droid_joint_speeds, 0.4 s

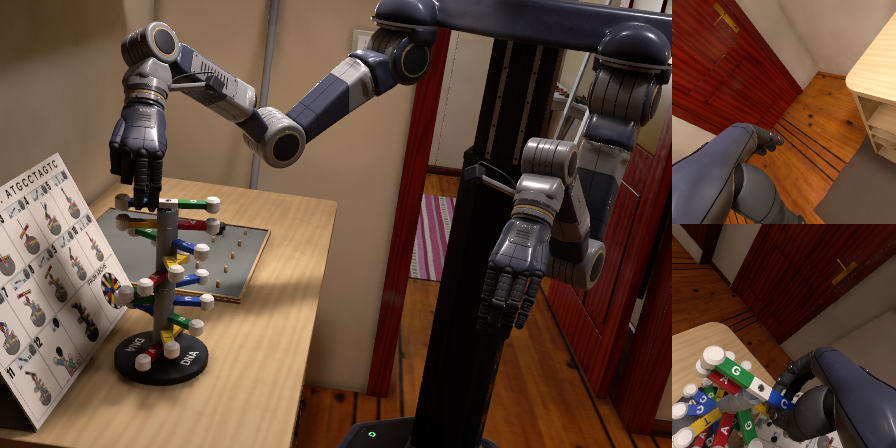R joints 34 62 -9 57 41 -94 -53, 617 -390 1030, 5 -3 -100, 81 58 3, 10, tips 16 34 124, 24 59 125, 5 60 125, -10 43 56, -22 41 51. L joints -9 18 -5 114 -7 -96 12, 472 125 951, 0 0 -100, -100 0 0, 96, tips 15 12 123, 21 -106 124, 4 -106 125, -13 -107 122, -28 -104 102. Torso joints 615. Base. Camera 1460 254 1417, -87 -35 -35, -41 90 12

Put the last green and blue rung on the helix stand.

[-0.02, 0.19, -0.01, -0.39, 0.19, -0.10, -0.49, 1.00, 0.000, 0.000, 0.000, -0.001, -0.003, -0.002, -0.001, -0.004, -0.002, 0.000, 0.000, 0.000, 0.000, 0.000, 0.000, 0.00, 0.00, 0.00, 0.00, 0.00, 0.00, 0.00, 0.00, 0.000, 0.000, 0.000, 0.000, 0.000, 0.000, 0.000, 0.000, 0.000, 0.000, 0.000, 0.000, 0.000, 0.000, 0.000, 0.000, 0.000, 0.000, 0.000]
